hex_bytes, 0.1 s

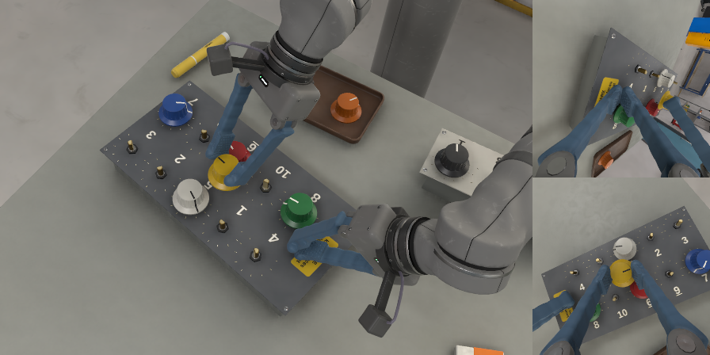R -28 698 442, -43 86 -29, -52 2 85, 33. L 70 750 349, -64 70 32, -62 -71 32, 0. Camera 815, 3 86 51, 100 -3 0

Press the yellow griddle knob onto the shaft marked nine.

8258CD8256E18019DCFFF800800800800800800FFF
